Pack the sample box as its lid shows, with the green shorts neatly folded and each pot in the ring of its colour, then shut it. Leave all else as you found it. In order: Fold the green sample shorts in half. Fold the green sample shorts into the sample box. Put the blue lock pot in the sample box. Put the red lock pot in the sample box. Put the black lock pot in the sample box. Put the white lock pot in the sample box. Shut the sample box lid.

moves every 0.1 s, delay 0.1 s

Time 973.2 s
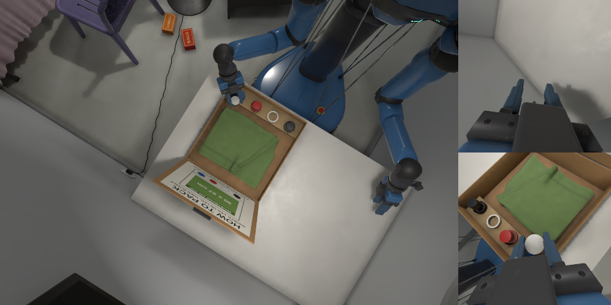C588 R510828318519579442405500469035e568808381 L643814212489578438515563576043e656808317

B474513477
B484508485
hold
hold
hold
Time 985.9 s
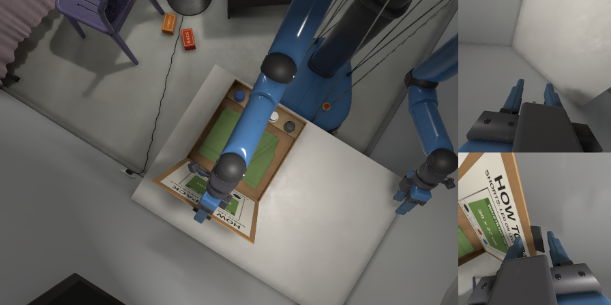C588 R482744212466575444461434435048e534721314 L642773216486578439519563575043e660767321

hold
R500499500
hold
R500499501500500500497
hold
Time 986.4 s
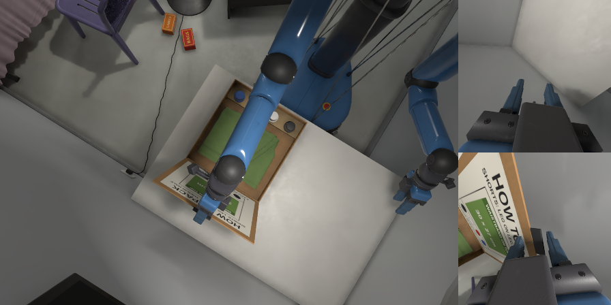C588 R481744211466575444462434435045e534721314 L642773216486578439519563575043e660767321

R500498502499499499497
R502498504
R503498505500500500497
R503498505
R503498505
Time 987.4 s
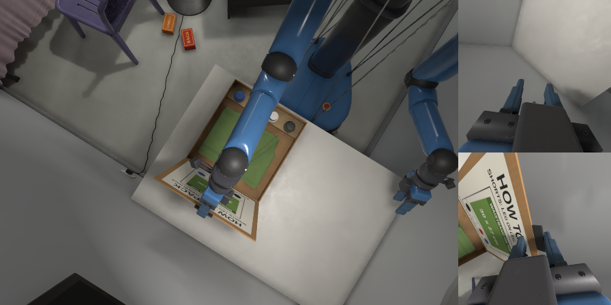C588 R484743216466574442462433436039e536726317 L642773216486578439519563575043e660767321

R503499505
R503499505
R503500505
R503500505
R503500505
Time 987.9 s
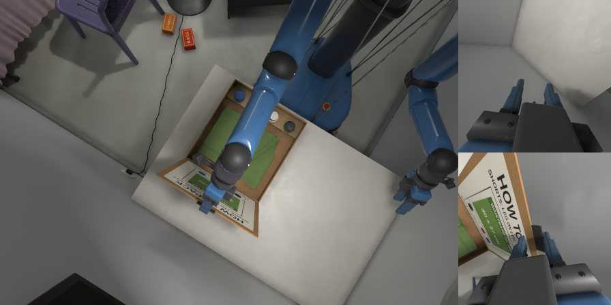C588 R485742218466574442462433436036e536728318 L642773216486578439519563575043e660767321

R503500505500500500500
R502500504
hold
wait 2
R501500501
R502500502501500500497
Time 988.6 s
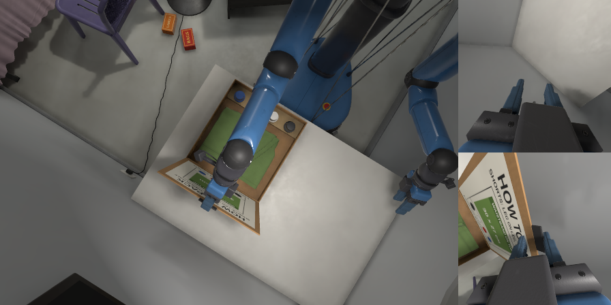C588 R486742220466574442462433436036e537730320 L642773216486578439519563575043e660767321

R504500504
R505499507500500500500
R506499510
R508498512
R509498515
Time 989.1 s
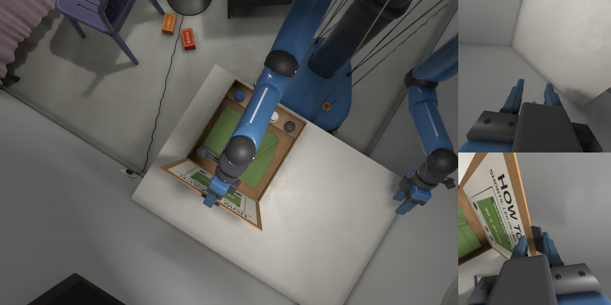C588 R489741224466574443462433436033e539734322 L642773216486578439519563575043e660767321

R510498517499500501497
R512498520
R514499522
R515500525499500500500
R517501527499500500496
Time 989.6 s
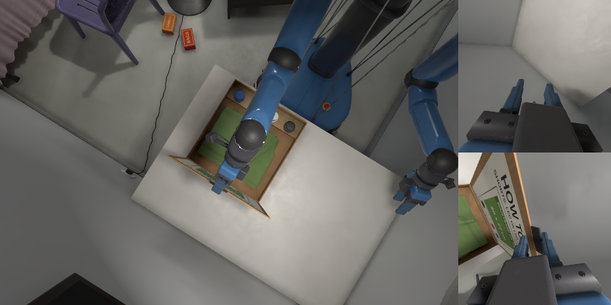C588 R495740234465573441463432437030e543743330 L642773216486578439519563575043e660767321

R518502530
R519504531499500501500
R519506532
R519507532
R520509531499500501500
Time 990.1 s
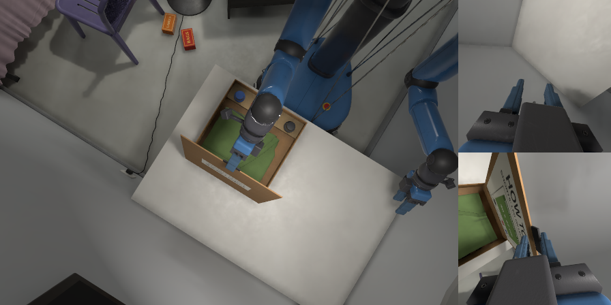C588 R505743251465572440463430438026e550754343 L642773216486578439519563575043e660767321

R520511530
R519512530
R518513530499500500500
R518515530
R518517529499500501500
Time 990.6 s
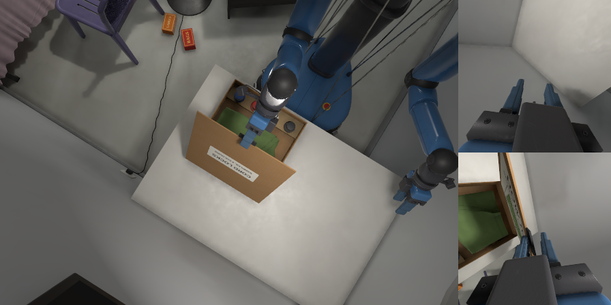C588 R514748267464570439464429440026e557762357 L642773216486578439519563575043e660767321

R518518529
R517519528
R517521527499500501500
R517523526
R516524525499500500500
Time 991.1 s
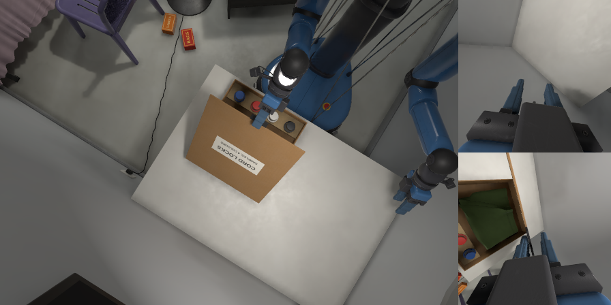C588 R525760284463568437465427441026e568767384 L642773216486578439519563575043e660767321

R515525524499500500500
R514526524499500501500
R514528523499500501500
R514530522
R513531522499500500500
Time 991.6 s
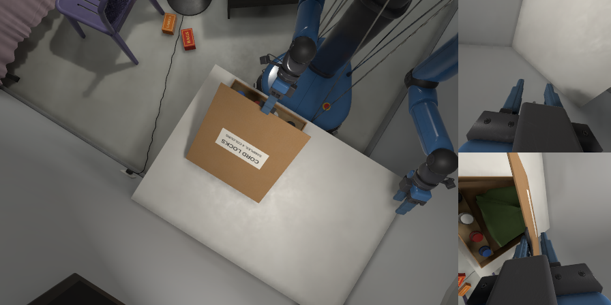C588 R533774297462567436466426442026e574764408 L642773216486578439519563575043e660767321

R512531520498500501500
R512532519
R512534518
R510535517499500500500
R509535515
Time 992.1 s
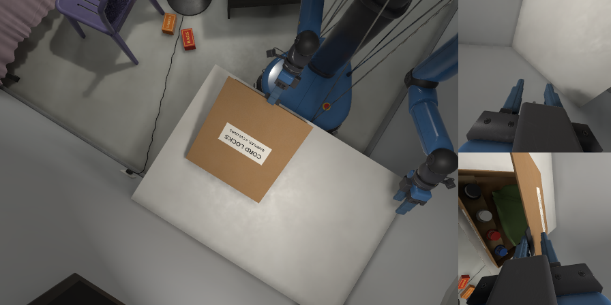C588 R539792308461565435467424444026e574758426 L642773216486578438519563575043e660767321

R509536514499500501500
R508536512499500501500
R507536511
R506534510499500500500
R505532508499500501500
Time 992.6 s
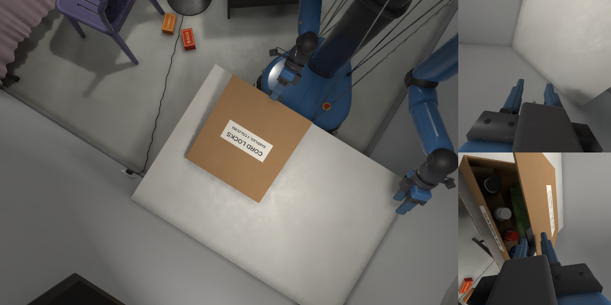C588 R543812315460563434467423446026e570755431 L642773216486578439519563575043e660767321

R504530506
R503527505499500500500
R502524504
R502521503
R502518502500500500500
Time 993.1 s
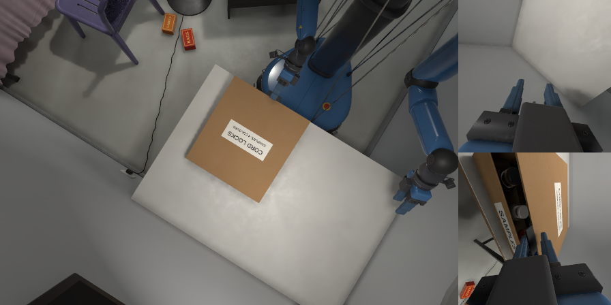C588 R545828318460562432468422447026e567757429 L642773216486578439519563575043e660767321

R501515502
R501512501
R501509500
R500506500499500501500
R500503500
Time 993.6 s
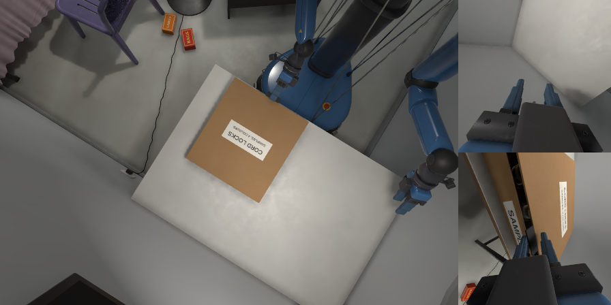C588 R546835318460562432468421447026e567758427 L642773216486578438519563575043e660767321

R500502500500500500500
hold
hold
hold
R500501500
R499503501
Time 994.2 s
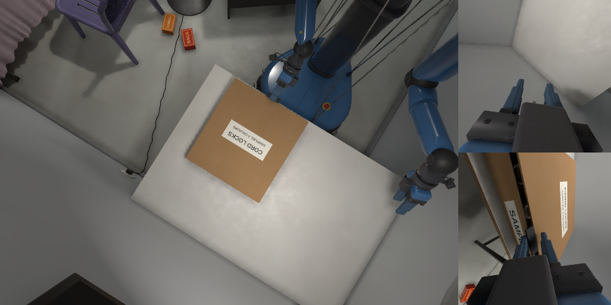C588 R545835318460561432469421448026e567758426 L642773216486578438519563575043e660767321

R499505501
R500505500
R500505500
R500505500
R500505500
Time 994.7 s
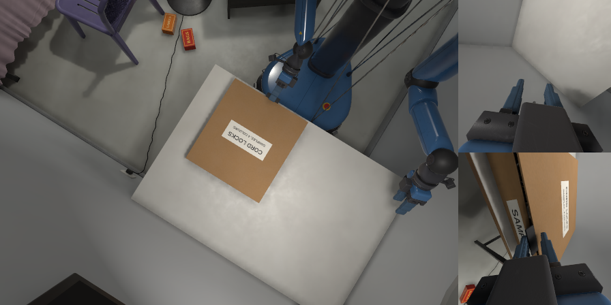C588 R545838319460561432469421448026e567758425 L642773216486578439519563575043e660767321

R500505500
R500505500
R500506500
R500506500
R500504500
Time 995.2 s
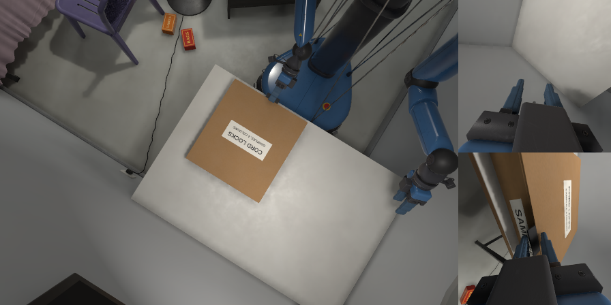C588 R545841319460561432469421448026e567759423 L642773216486578439519563575043e660767321

R500503501
R500504501
R500505501500500500500
R500500500
hold
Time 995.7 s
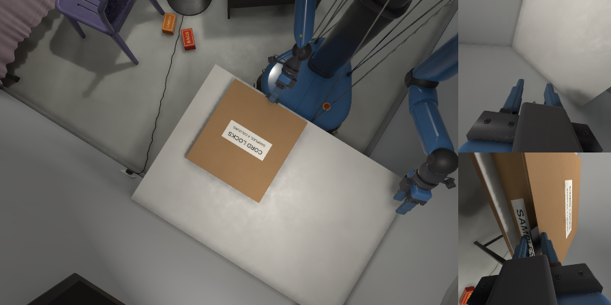C588 R545842319459560431469420449027e567759423 L643773216486578438519563575043e660767321

hold
hold
hold
hold
R500500501500500500510 L500500500500500500509
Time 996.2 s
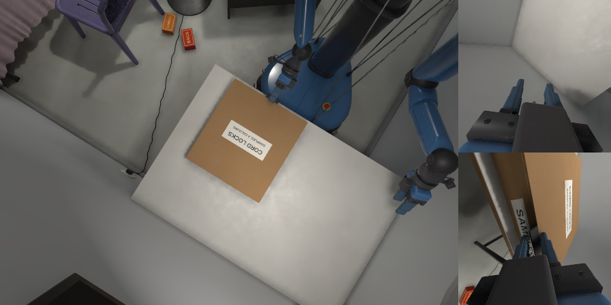C588 R545842318459561432469420448026e567759423 L642773216486578438519563575043e660767321

hold
R500499500
hold
hold
hold
